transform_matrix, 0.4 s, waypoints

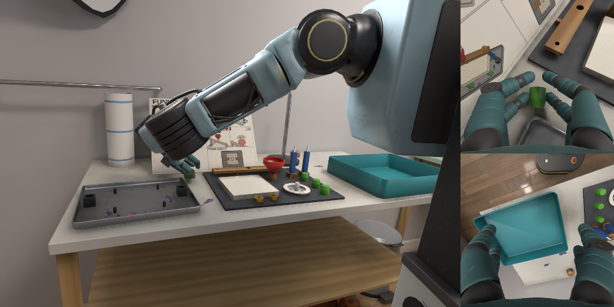R 441 -207 289, 0 0 -100, 0 100 0, 112, tips 19 -66 131, 19 66 131, -19 66 131, -19 -66 131. L 478 483 40, 53 -49 -70, -68 -73 0, 9, tips 19 14 129, 19 -11 128, -19 -19 130, -19 20 131. Base. Camera -390 389 338, 96 -4 -26, -3 -100 6
right matrix: -1.000 0.000 -0.003 0.441 0.000 1.000 -0.001 -0.207 0.003 -0.001 -1.000 0.289; gripper: 0.112; thumb: 0.019 -0.066 0.131; index: 0.019 0.066 0.131; middle: -0.019 0.066 0.131; ring: -0.019 -0.066 0.131
left matrix: 0.508 -0.682 0.525 0.478 -0.478 -0.731 -0.487 0.483 0.716 -0.004 -0.698 0.040; gripper: 0.009; thumb: 0.019 0.014 0.129; index: 0.019 -0.011 0.128; middle: -0.019 -0.019 0.130; ring: -0.019 0.020 0.131
base: 0.000 0.000 0.000

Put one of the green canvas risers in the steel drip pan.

right matrix: -1.000 0.000 -0.001 0.441 0.000 1.000 -0.002 -0.207 0.001 -0.002 -1.000 0.289
left matrix: 0.624 -0.609 0.490 0.459 -0.481 -0.793 -0.373 0.497 0.616 -0.003 -0.788 0.081; gripper: 0.000; thumb: 0.019 0.007 0.126; index: 0.019 0.000 0.124; middle: -0.019 -0.001 0.123; ring: -0.019 0.001 0.124
base: 0.000 0.000 0.001
